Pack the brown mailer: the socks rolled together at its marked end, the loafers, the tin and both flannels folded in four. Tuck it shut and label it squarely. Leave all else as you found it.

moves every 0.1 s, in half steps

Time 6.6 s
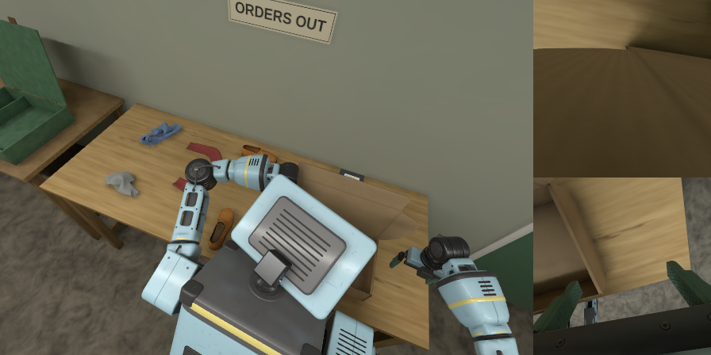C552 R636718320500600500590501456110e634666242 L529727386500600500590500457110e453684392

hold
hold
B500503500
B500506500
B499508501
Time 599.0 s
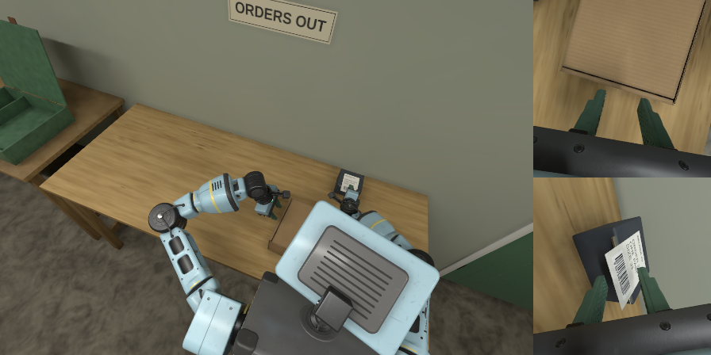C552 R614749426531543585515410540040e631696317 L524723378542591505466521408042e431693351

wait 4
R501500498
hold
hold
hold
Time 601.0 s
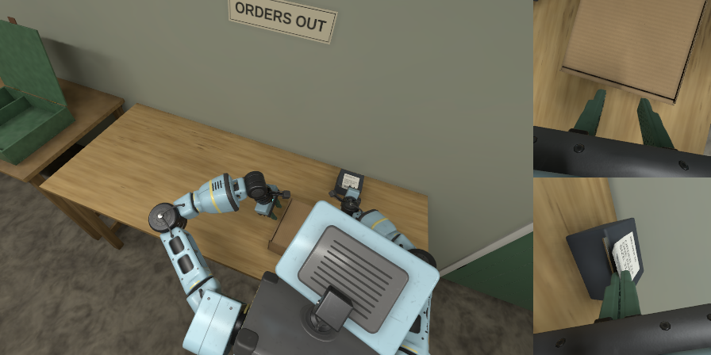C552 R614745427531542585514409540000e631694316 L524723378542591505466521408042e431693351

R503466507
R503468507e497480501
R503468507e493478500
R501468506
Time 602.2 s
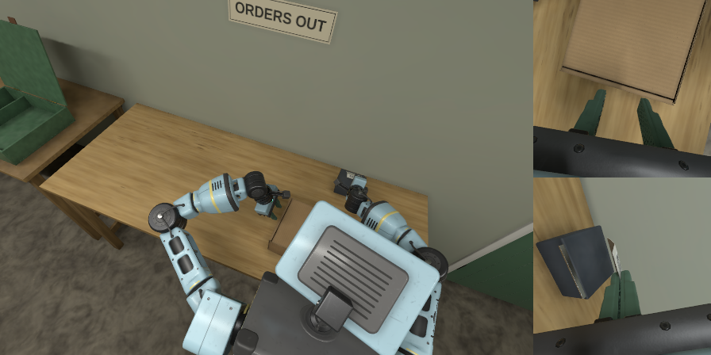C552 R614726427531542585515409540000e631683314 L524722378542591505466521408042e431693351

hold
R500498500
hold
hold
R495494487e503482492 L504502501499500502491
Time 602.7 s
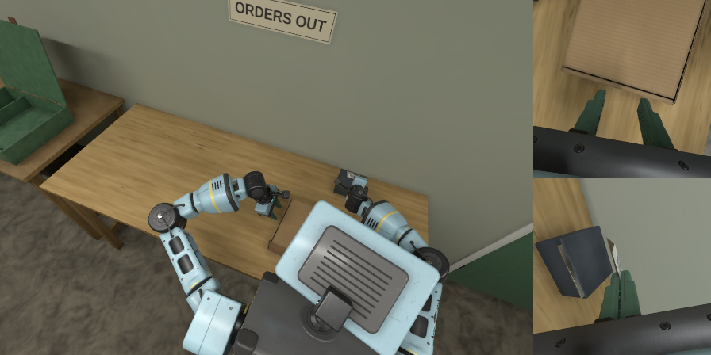C552 R614725427531542585515409540000e631683313 L524723378542591505466521408042e431693351

R489488470497500501500e509472487 L509502501496500502500
R484482455494502501500 L515504503494502501491
R480480448493502503500 L518506502493502503500
R476478443493502503500 L519508504493502503491
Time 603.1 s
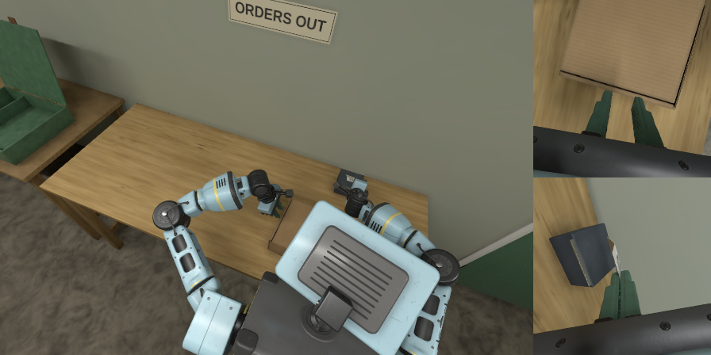C552 R611721418532545583516411543000e635676310 L527723378540591501465517408027e434693354

R474480442493502503500 L521508502493502503500
R471486444493502503500e505468482 L518506502493502503492
R471488444493502503500e502468482 L518506502493502503500
R466492443493502503500e500474486 L519506504493502503496
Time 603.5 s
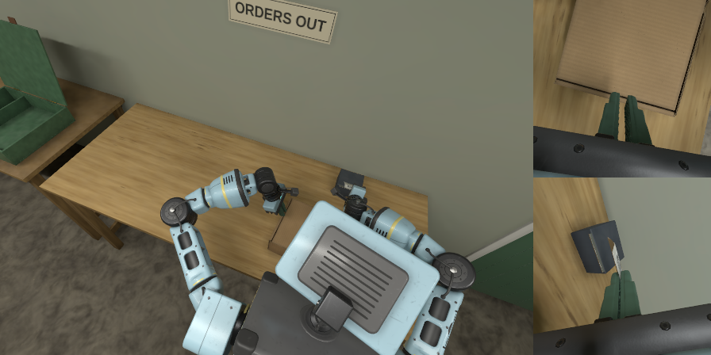C552 R605718405532550581518413546000e637669305 L531725379538592496463511408009e440693357

R465496445493502503500e498478489 L519506504493502503500
R465498445493502503500e501486491 L519506504493502503500
R465496445495504504500e509504497 L519506504493502503500
R465496445494502501500 L519506504493502503500
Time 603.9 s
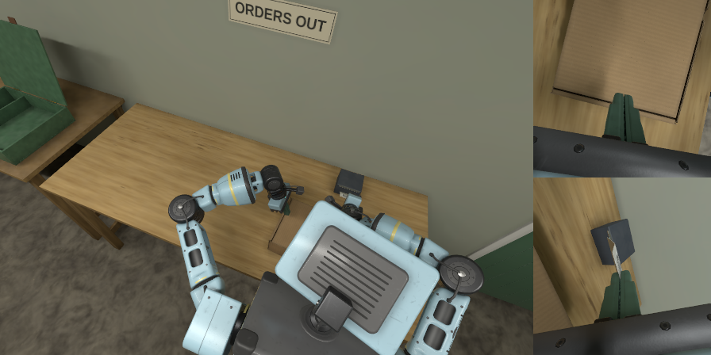C552 R597717393532554578521416550000e638667303 L535726380536593490461505408000e445693359

R467498446494502501500 L519506504493502503500
R463496444493502503500 L518506502493502503500
R463496444493502503500e499506504 L518506502493500503500
R465498445494502501500e498508506 L519506504493500503500
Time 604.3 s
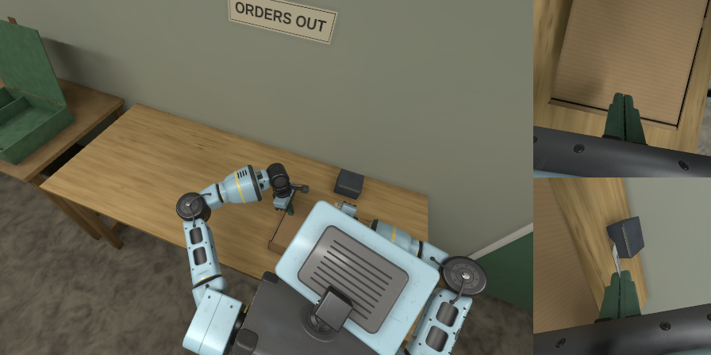C552 R589716380532558575523419553000e637666303 L539727380534593485460500408000e451693362

R467502446494502501500 L521506505493502503500
R466504443496502502500 L519506504493502503500
R468508444496502502500 L518506502493502503500
R476516450 L516506501493502503500
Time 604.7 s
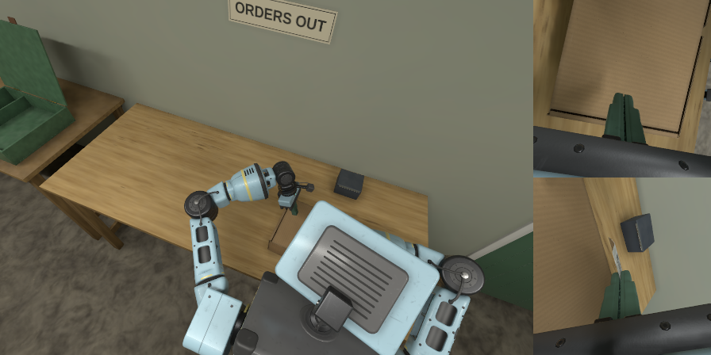C552 R582717367533561572525421555000e635665304 L544729381532593479459494409000e457694364

R480518458 L515504503493502503500
R485518465 L512504503
R490514476e492494502 L509502501499500502500
R496508488 L504500501499500502500
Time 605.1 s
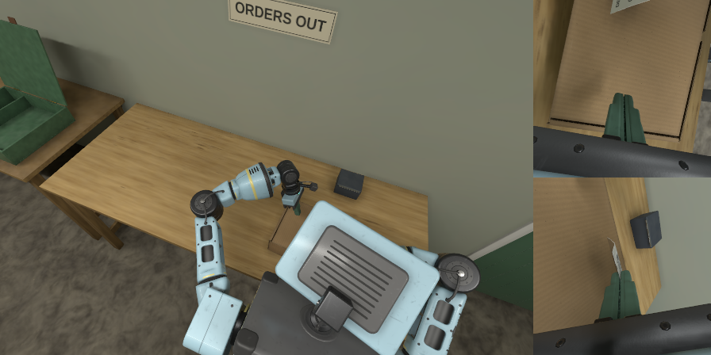C552 R578720360533561572525421556000e633664305 L547730382530592476458490410000e461694365

hold
R500500500
hold
hold
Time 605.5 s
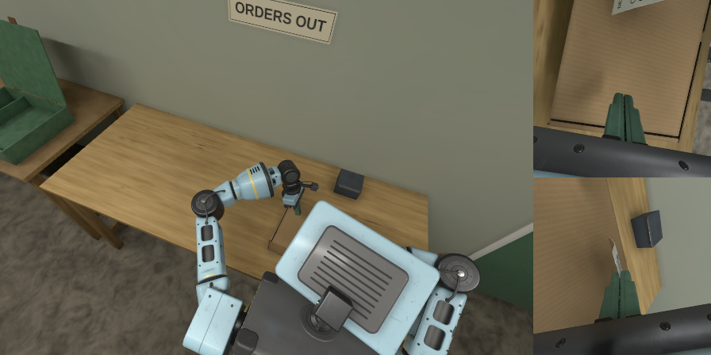C552 R578721359533561572525421556000e633664304 L547729382530592476458489410000e461694365

hold
R499506502
R496514502
R493522503
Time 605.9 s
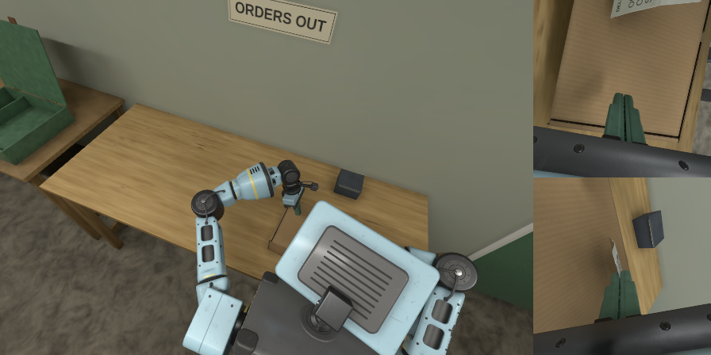C552 R577723359533561572525421556000e632665305 L547729382530592476458490410000e461694365

R493526503
R493526495499502502500
R493524488
R494524484497500501500
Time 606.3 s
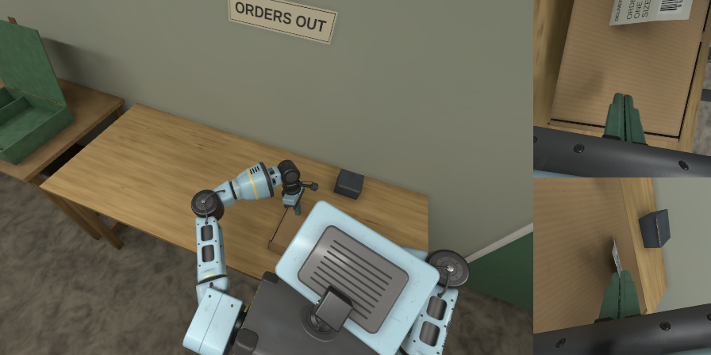C552 R576728358533562571526421556000e630668308 L547729382530592476458490410000e461694365

R492524483
R493526486497500501500
R493526488496500502500
R495526489
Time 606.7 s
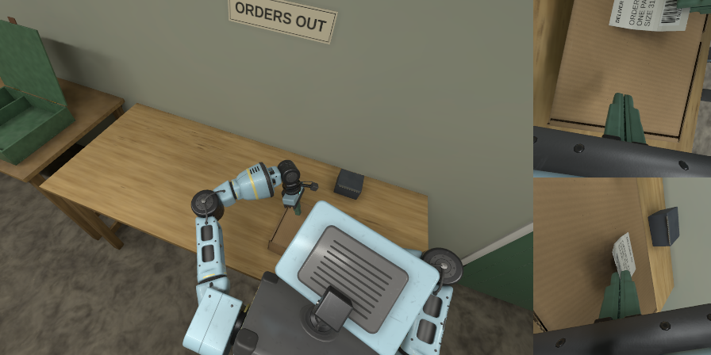C552 R574734355532564570527423558000e629671310 L547729382530592476458490410000e461694365

R496528492
R496528495497500501500e493508507
R499524497
R501516498
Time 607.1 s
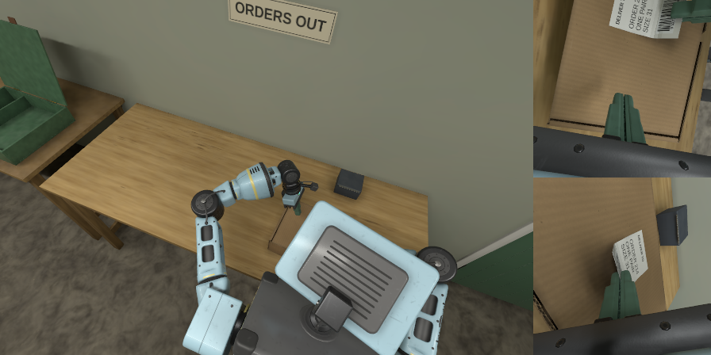C552 R574739353532565569527424559000e628673312 L547729382530592476458490410000e461694365

R500512500499500502500
R500508500
hold
hold
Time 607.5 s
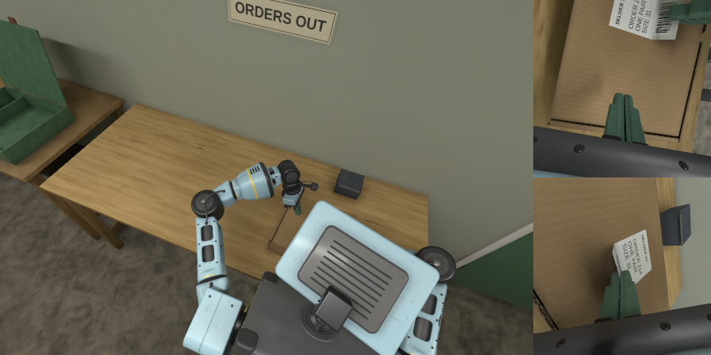C552 R574741353531566569528425560000e628674312 L547729382530592476458490410000e461694365

hold
L511502495
L521504490501500503500
L531504487501500506500e528488505
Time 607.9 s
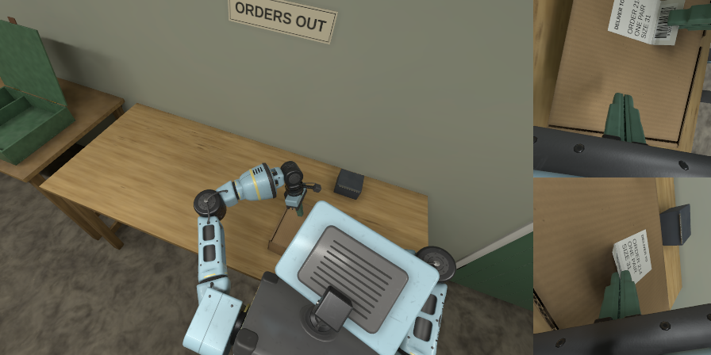C552 R574741354531566569528425560000e628674312 L550730380528593476458489410000e463694365

L537504484503502507500e537484503
L540504484503502507500
L540504484503500507500
L538504483503500507500
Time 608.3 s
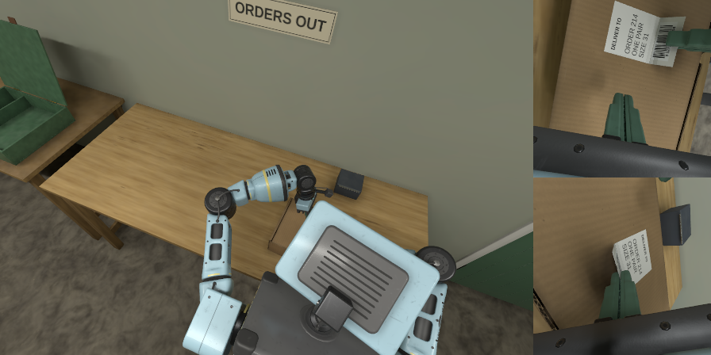C552 R574741354531566569528425560000e628674312 L559731377523595477458489410000e472691366

L540504481503502507500
L541504482503502507500
L541504482503500507500
L540504484503500507500
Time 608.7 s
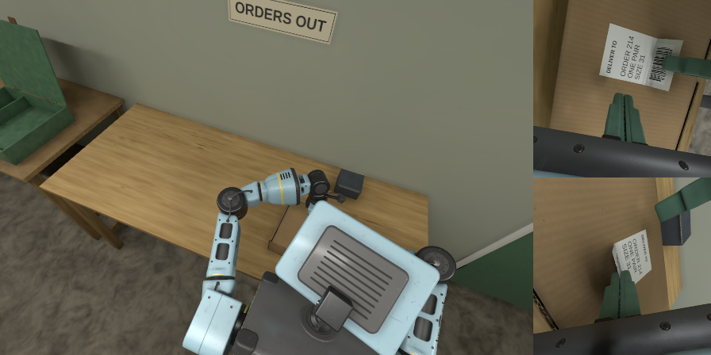C552 R574741353531566569528425560000e628674312 L568732373518596479458488410000e483690366

L540504484503502507500e548488494
L538506483501500506500e543490493
L538510483502500504500e539494493
L536520483
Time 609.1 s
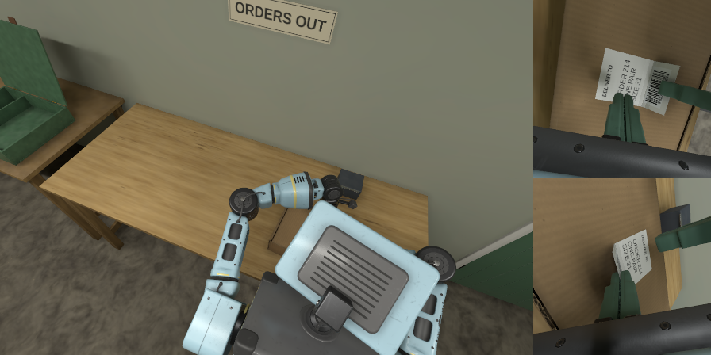C552 R574741354531566569528425560000e628674312 L576734369514597480458488410000e493689365

L532526485
L522532489
L514532493
L507526497
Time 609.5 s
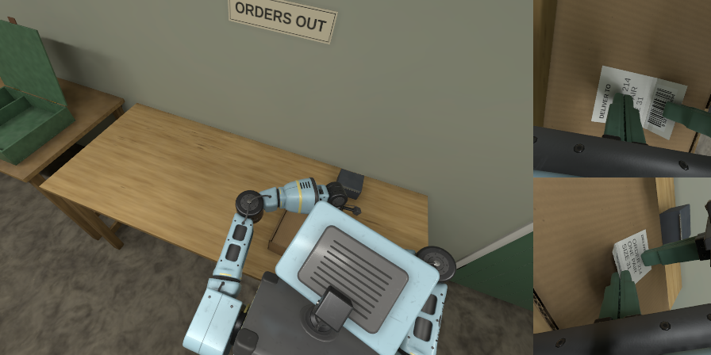C552 R574741353531566569528425560000e628674312 L581740367514597481458488410000e497692364

L501520498
L500510500
L500504500
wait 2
R500500500500500500510
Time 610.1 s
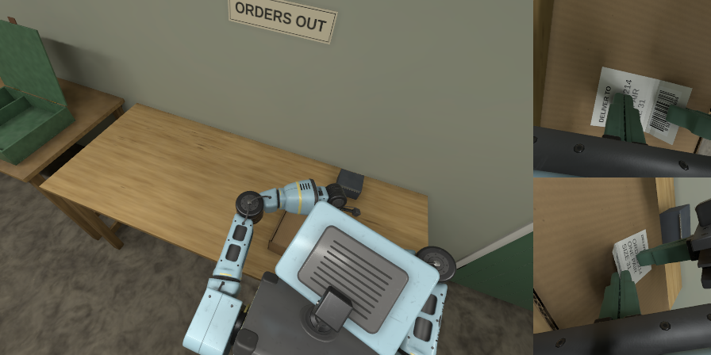C552 R574741353531566569528424559000e628674312 L581742367514597481458488410000e497693365

R500500500500500500509
hold
hold
hold
hold
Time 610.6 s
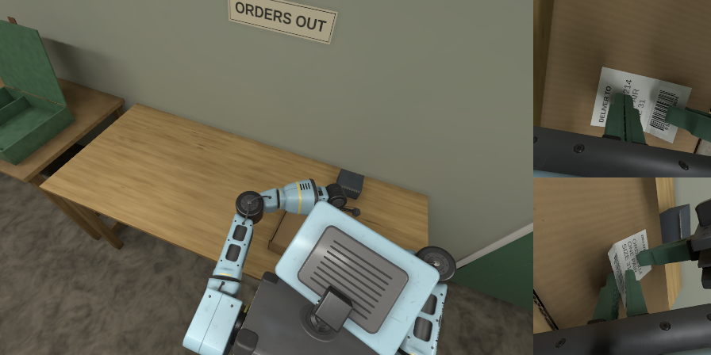C552 R574741354531566569528424559010e628674312 L581742367514597481458488410000e497693365

R496496495
R495488487
R497480479497500501500
R505474472496498502500
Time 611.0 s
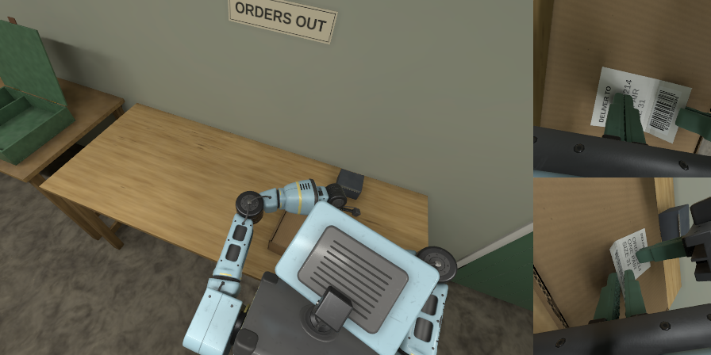C552 R573738351531566568528425560008e628673311 L581742367514597481458488410000e497693365

R520474470494496505500
R537480477490496510500
R546486483488496511500
R546486485488494511500
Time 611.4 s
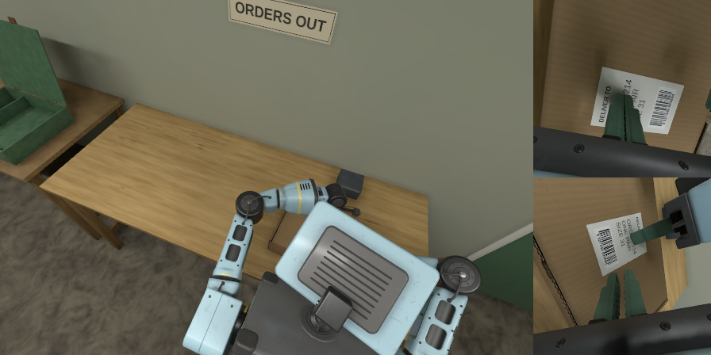C552 R579734346526571565530430565008e641671304 L581742367514597481458488410000e497693365

R546486485489494512500e570502444
R547486484489496512500e568502440
R547486484489496509500e563506439
R548488487489494509500e560512437
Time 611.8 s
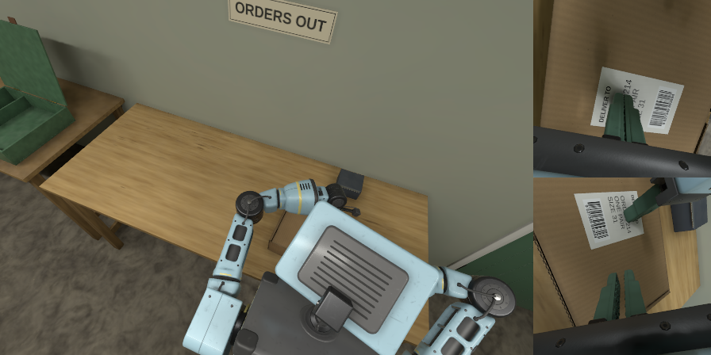C552 R591730342516579559533439572008e656672291 L581742367514597481458488410000e497693365

R548488489488494511500
R549488492488496511500
R551490493488496511500
R551490493488494511500
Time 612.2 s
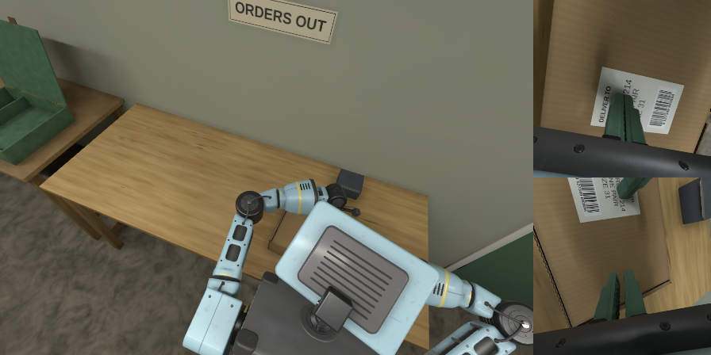C552 R602727340507585552535449579008e667676277 L581742367514597481458488410000e497693365

R549488495488494511500
R549486495488494511500
R548488494488496511500
R549490492490496510500e518512452
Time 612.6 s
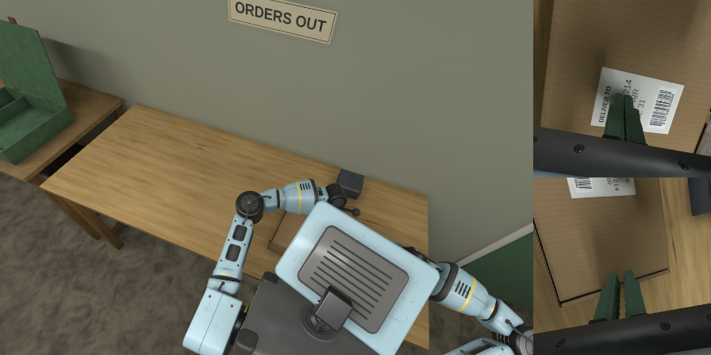C552 R613724338497590544535460585008e674681265 L581742367514597481458488410000e497693365

R551490489492496509500
R551490486494498505500
R549492485494498505500
R549490485494498505500
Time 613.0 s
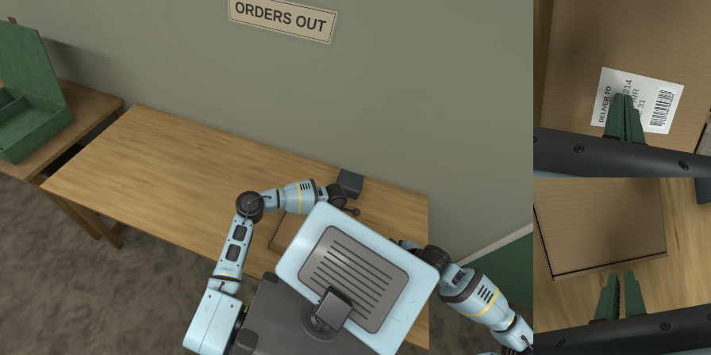C552 R623723336491591539535466587008e677685255 L581742367514597481458488410000e497693365

R552490484495498504500
R552492484495498504500
R548492487495498504500
R543492486495498504500
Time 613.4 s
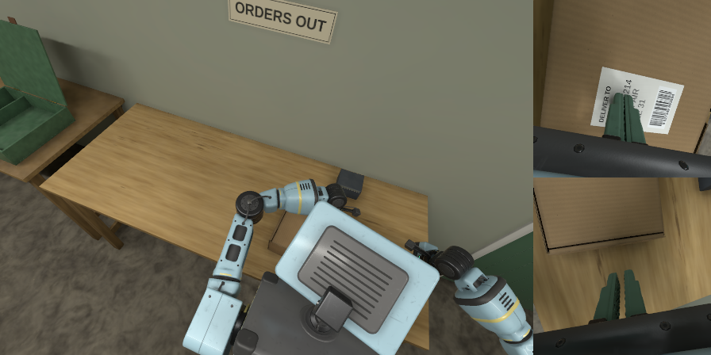C552 R634720333487593536535471589008e679688247 L581742367514597481458488410000e497693365

R537494489495498504500
R527496492
R515498496499500502500
R507498497
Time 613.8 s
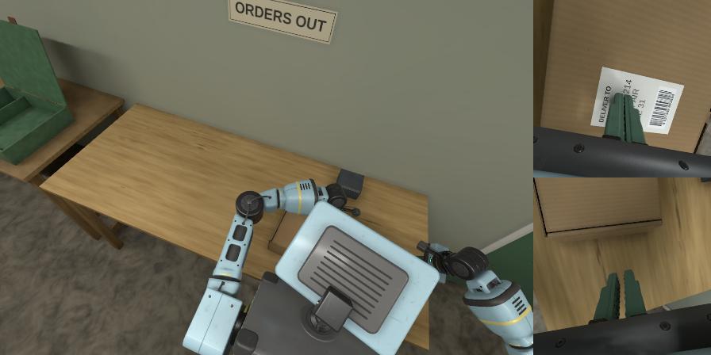C552 R641719330484593533534474590008e680690244 L581742367514597481458488410000e497693365

hold
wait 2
L500506500
hold
L500508500
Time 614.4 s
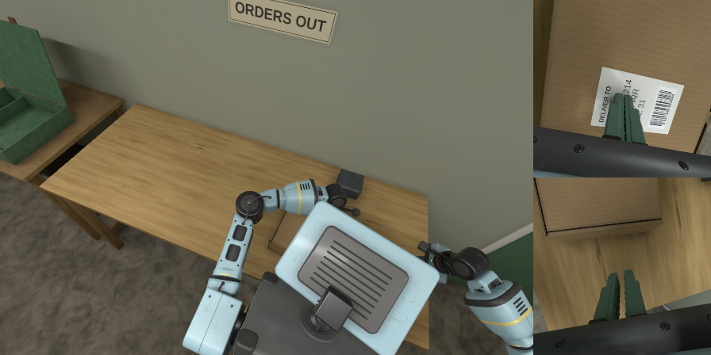C552 R642719330484593533534474590008e680690244 L581742367514597481458488410000e497693365

L500510500
hold
hold
L498498499
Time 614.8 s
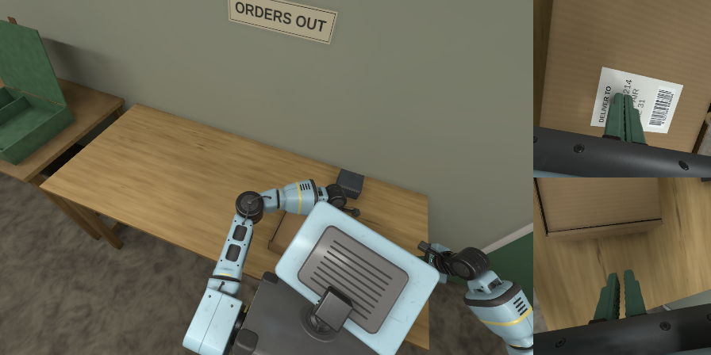C552 R642719330484593533534474590008e680690244 L581742367514597481458488410000e497693365

L498490496
L493484488502500501500
L492484480503500502500
L488490475506500502500
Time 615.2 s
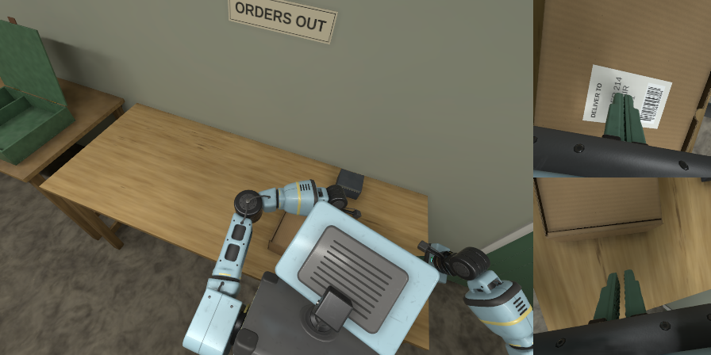C552 R642719330484593533534474590008e680690244 L579739364513598482458489410000e496692365

L486498474506500502500e486482500
L486500471506500502500
L487500469506502502500
R500502500 L486502471508502503500
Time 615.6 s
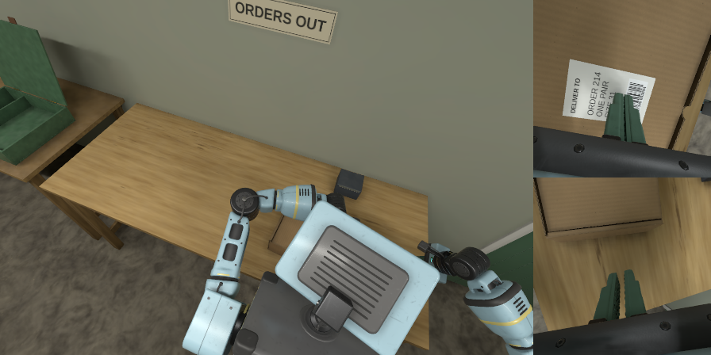C552 R642719330484593533534474590008e680689244 L576740357512599488458494410000e493689365

L486504474508500503500
L490510479504500501500
L493516486
L496518492500500500500
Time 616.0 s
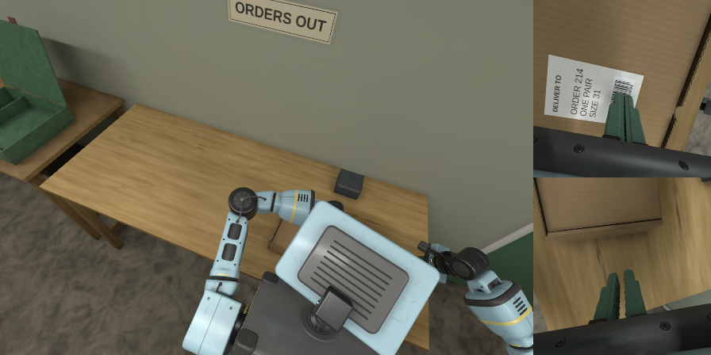C552 R642719330484593533534474590008e680690244 L574742353511599491458496409000e492688365

L498514496
L499508497
hold
hold
L501504498
L501506498
hold
L501508498
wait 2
L501506498
L500504500
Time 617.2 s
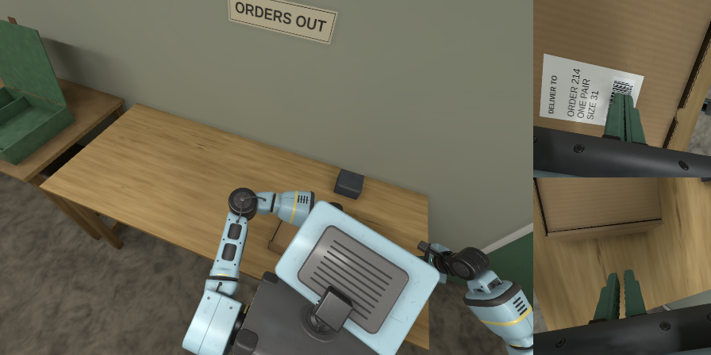C552 R641719330484593533534474590008e680690244 L574743353511599491458497409000e492689365

L502502504
L504502508
L507502512
L507504512
